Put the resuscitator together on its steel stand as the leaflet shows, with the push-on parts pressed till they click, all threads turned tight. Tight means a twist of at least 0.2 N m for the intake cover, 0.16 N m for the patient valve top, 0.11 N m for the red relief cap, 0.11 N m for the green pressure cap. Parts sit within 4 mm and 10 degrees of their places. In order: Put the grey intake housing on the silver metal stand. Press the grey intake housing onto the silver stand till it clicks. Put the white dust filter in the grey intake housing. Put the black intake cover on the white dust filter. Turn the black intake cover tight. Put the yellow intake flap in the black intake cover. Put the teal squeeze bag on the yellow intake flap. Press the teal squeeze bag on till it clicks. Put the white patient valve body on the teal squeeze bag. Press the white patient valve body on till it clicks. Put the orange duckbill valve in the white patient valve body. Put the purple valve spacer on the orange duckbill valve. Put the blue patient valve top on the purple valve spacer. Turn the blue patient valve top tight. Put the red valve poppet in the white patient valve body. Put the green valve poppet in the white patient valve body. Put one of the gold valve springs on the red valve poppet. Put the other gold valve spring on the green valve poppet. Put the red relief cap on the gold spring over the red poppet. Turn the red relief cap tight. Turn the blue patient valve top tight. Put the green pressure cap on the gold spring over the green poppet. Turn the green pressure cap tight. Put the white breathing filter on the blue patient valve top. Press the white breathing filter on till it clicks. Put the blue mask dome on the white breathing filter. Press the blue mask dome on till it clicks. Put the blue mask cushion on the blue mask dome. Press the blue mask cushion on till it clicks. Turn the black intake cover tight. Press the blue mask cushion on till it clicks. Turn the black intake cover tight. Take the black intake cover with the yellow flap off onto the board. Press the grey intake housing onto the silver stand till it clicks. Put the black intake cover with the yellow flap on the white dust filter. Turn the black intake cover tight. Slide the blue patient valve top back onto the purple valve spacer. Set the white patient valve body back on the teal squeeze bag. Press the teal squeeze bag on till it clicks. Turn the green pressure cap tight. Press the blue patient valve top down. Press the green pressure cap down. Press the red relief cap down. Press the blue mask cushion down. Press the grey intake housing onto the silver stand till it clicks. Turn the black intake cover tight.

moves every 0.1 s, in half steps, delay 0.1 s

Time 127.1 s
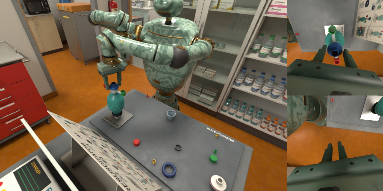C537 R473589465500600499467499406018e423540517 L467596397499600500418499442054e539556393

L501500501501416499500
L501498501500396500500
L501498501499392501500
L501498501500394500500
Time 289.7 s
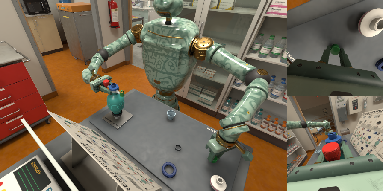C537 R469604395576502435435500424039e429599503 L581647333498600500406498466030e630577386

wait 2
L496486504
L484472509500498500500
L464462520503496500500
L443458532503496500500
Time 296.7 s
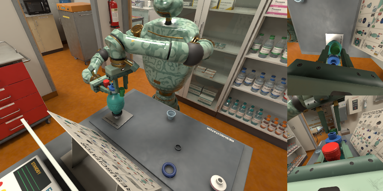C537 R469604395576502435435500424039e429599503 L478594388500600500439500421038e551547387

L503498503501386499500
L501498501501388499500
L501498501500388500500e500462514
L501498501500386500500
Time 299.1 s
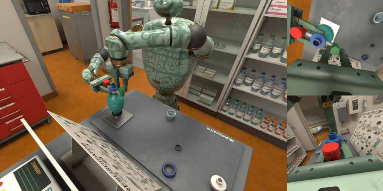C537 R469604395576501435435500424039e429599503 L479594388500600501588500453030e551535392

L500498500
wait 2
L501498501500528500496
L501498501500556500509
L501498501500582500500
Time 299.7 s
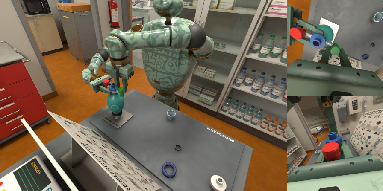C537 R469604396576501435435501424039e429599503 L479594388500600501581500442029e551537391

L501500501500596500500
L501500501500604500500
L501500501500606500500
L500500500500606500500
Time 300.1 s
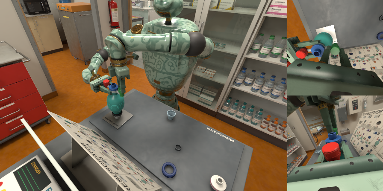C537 R469604396576502435435500424039e429599503 L479594388500600500526500403030e551543388

L500500500501606501500
L501500501501606501500
L501500501500606500500
L501500501500606500500
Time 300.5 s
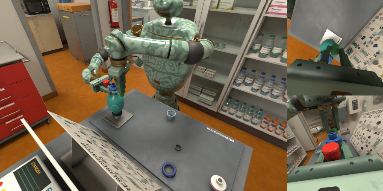C537 R469604396576502435435500424039e429599503 L479594388500600500451500413030e550550386

L500500503500604500500
L501500501500606500500
L501500501500606500500
L501500501500606500500
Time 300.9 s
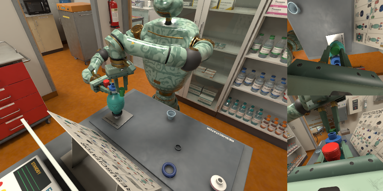C537 R469604396576502435435500424039e429599503 L479594388500600500404500471030e549557386

L500500503500604500500
L500500503500606500500
L501500501501606499500e494520503
L501500501501606499500e499508501
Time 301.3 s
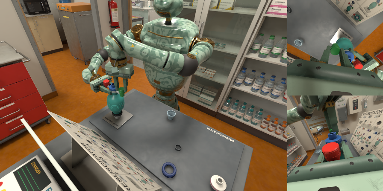C537 R469604396576502435435500424039e429599503 L478594388500600500411500545030e547562386

L501500501501606501500e501500499
L501500501500604500500
L501500501500606500500e500502500
L501500501500606500500e501498499
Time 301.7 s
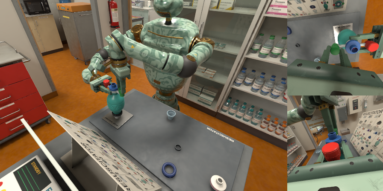C537 R469604396576502435435500424039e429599503 L478594388500600500467500594030e547563386

L501500501500598500500e501496499
L501500501500564500500
L501498501501526499500
hold
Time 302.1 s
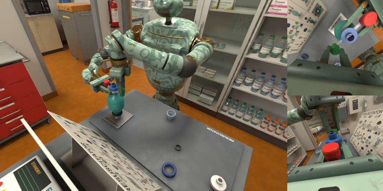C537 R469604396576502435435500424039e429599503 L478594388500600500523500597030e547563386

L501498501500500500500
hold
hold
L503500500500500500510
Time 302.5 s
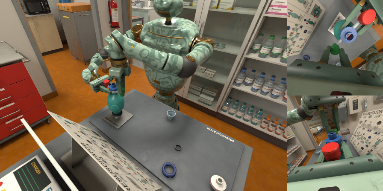C537 R469604396576502435435500424039e429599503 L478594388500600500523500597030e547563386

L503500500500500500508
hold
hold
hold
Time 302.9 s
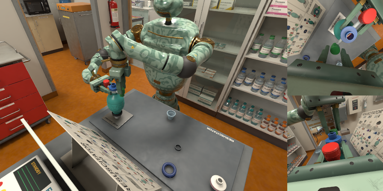C537 R469604395576502435435500424039e429599503 L479595388500600500523500597038e547563386

hold
L500498503500492500500
L500498503500454500500
L501498501500414500500
L501498499500392500500
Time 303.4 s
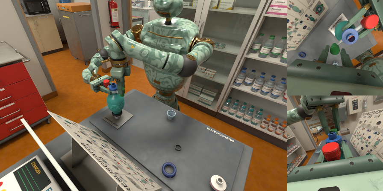C537 R469604396576501435435500424039e429599503 L478595388500600500492500600038e548560386

L500498500499390501500
L501498501499388501500
L501498501500388500500
L501498501500388500500
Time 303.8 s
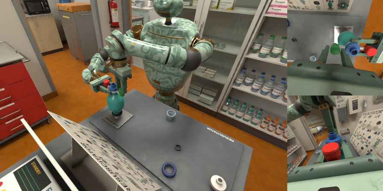C537 R469604396576502435435500424039e429599503 L478595388500600500423500563038e550553386

L501498501500388500500
L501498501500388500500
L501498501500388500500
L501498501500388500500e501462510
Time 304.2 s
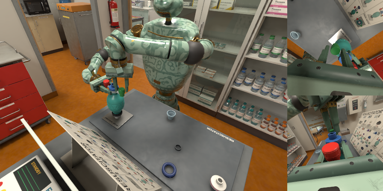C537 R469604395576502435435500424039e429599503 L479595388500600500401500487038e551546387

L501498501500390500500
L501496501500390500500
L501498501500388500500
L501498501500388500500e495462518
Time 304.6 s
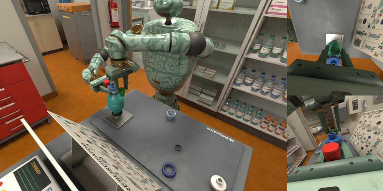C537 R469604395576502435435500424039e429599503 L479595388500600500440500420038e551539390

L501498501500388500500e495470515
L501498501500388500500e500488506
L501500501500388500500e500500500
L501498499500386500500e500500500
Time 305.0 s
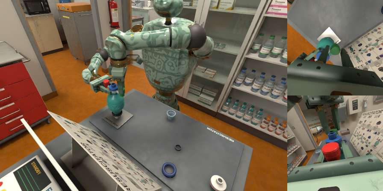C537 R469604395576502435435500424039e429599503 L479595388500600500517500401038e551535392

L500498500500388500500e499498501
L501498501500388500500e497500500
L501500501500396500500e501502499
L501500501500432500500
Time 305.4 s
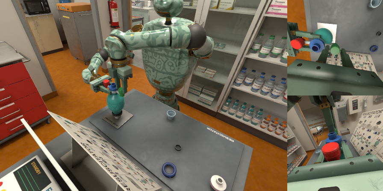C537 R469604396576502435435500424039e429599503 L479595388500600500582500443038e551535392

hold
L501498501500496500500
hold
hold
hold
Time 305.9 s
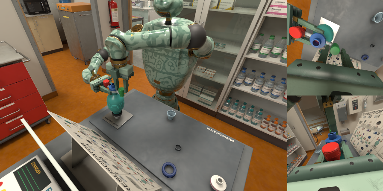C537 R469604395576502435435500424039e429599503 L479595387500600500588500453038e551535392

hold
L501498501500500500497
L500500503499500499496
hold
L501498501500500500497
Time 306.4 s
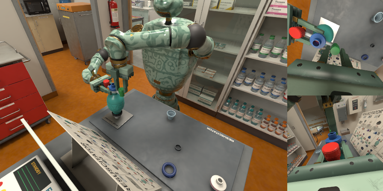C537 R469604396576502435435500424039e429599503 L478595388501600500588499453034e551535392

hold
L501498501500500500497
hold
hold
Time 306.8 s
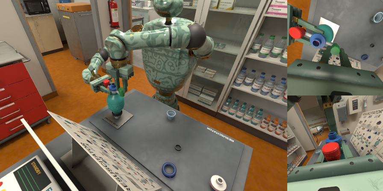C537 R469604396576501435435500424039e429599503 L479595388501600500588499453029e551535392

L500500500500526500500
L500500500500556500500
L501500501500582500496
L501500501500598500509
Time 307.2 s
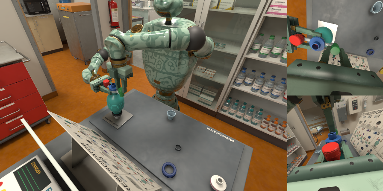C537 R469604396576502435435500424039e429599504 L478595388501600500566499425029e551538390

L501500501500604500500
L500500500500604500500
L501500501500606500500
L501500501501606499500
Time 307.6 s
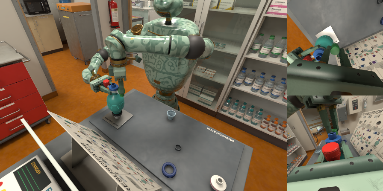C537 R469604396576502435435500424039e429599504 L478595388500600499497499400029e551545388

L501500501501606499500
L501500501501606499500
L501500501501604501500
L501500501501604501500
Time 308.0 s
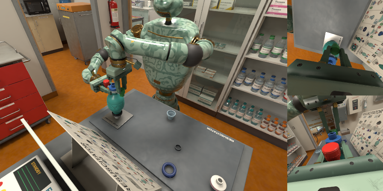C537 R469604396576502435435500424039e429599503 L478595388500600500428500430029e550552386

L501500501500606500500
L500500503499606499500
L500500503501606499500
L501500501501606499500
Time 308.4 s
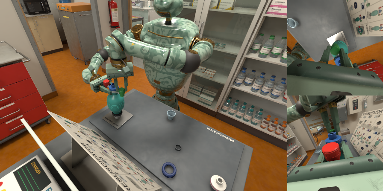C537 R469604396576502435435500424039e429599503 L478595388500600500400500499029e549558386

L501500501500606500500
L501500501500608500509
L500500503500606500500e496514501
L501502501501608499500e500500500
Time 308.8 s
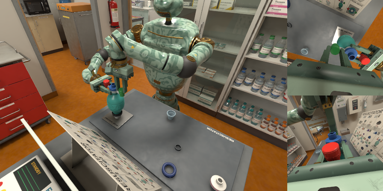C537 R469604395576502435435501424039e429599504 L478595388500600500427500569030e547564386

L501502501501606499500e500500500
L500500500500606500500e500500500
L501500501500606500500e500502500
L501498501500600500500e500500500
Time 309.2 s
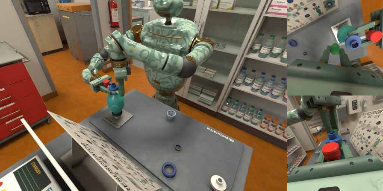C537 R469604396576501435435500424039e429599504 L478595388500600500495500600030e547563386

L501500501500564500500
hold
hold
hold
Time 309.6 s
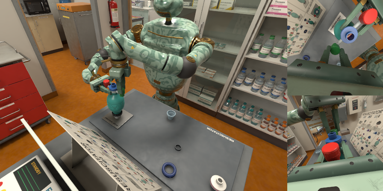C537 R469604396576502435435500424039e429599503 L478595388500600500523500597030e547564386

L500498503500500500510
L500498503500500500508
hold
hold
hold
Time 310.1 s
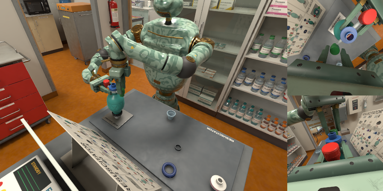C537 R469604395576502435435500424039e429599503 L478595388500600500523500597038e547564386

hold
L501500499500476500500
L503500500500434500500
L501498501500400500500
L501496501499390501500
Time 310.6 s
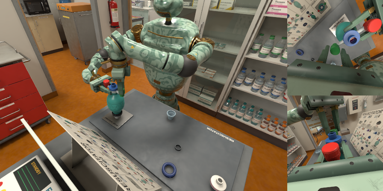C537 R469604395576502435435500424039e429599503 L478595388501600500482500598038e548560386

L500498500499390501500
L501498501499388501500
L501498501500386500500
L501498501500388500500
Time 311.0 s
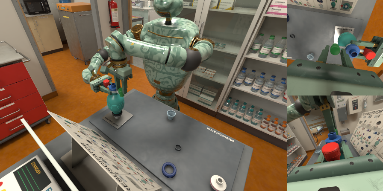C537 R469604395576502435435500424039e429599503 L478595388500600500416501555038e550553386

L500498500500390500500
L501498501499388501500
L501498501499388501500
L501498501500388500500e503458511
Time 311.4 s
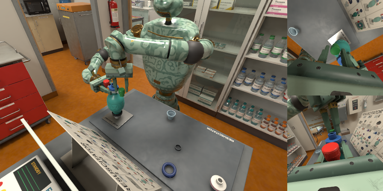C537 R469604396576502435435500424039e429599503 L478595388500600499402500478038e551546387

L501498501500388500500
L501498501500388500500
L501498501500388500500
L501498501499388501500
